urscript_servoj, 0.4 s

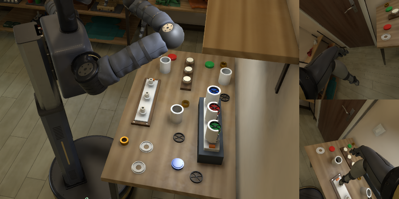R joints 113 10 -87 110 -103 95 -80, 437 61 258, 0 0 -100, 100 0 0, 96, tips 15 -12 123, 21 106 124, 4 106 125, -13 107 122, -28 104 102. L joints -21 72 58 124 81 -94 18, 381 452 240, 0 0 -100, -100 0 0, 96, tips 15 12 123, 21 -106 124, 4 -106 125, -13 -107 122, -28 -104 102. Torso joints 674. Base. Camera -70 -1093 1075, 28 64 -71, 92 -39 0
servoj([1.9707, 0.1728, -1.5192, 1.9262, -1.7949, 1.6619, -1.4050]) # right
rq_move(0) # right
set_thumb([0.015, -0.012, 0.123]) # right
set_index([0.021, 0.106, 0.124]) # right
set_middle([0.004, 0.106, 0.125]) # right
set_ring([-0.013, 0.107, 0.122]) # right
set_little([-0.028, 0.104, 0.102]) # right
servoj([-0.3741, 1.2507, 1.0173, 2.1627, 1.4200, -1.6423, 0.3128]) # left
rq_move(0) # left
set_thumb([0.015, 0.012, 0.123]) # left
set_index([0.021, -0.106, 0.124]) # left
set_middle([0.004, -0.106, 0.125]) # left
set_ring([-0.013, -0.107, 0.122]) # left
set_little([-0.028, -0.104, 0.102]) # left
set_torso([0.674])
set_base([0.000, 0.000, 0.0000])

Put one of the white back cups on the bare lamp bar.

servoj([1.9726, 0.1754, -1.5174, 1.9318, -1.7934, 1.6641, -1.4022]) # right
servoj([-0.3739, 1.2479, 1.0193, 2.1671, 1.4191, -1.6440, 0.3142]) # left
set_base([0.000, 0.000, -0.2466])
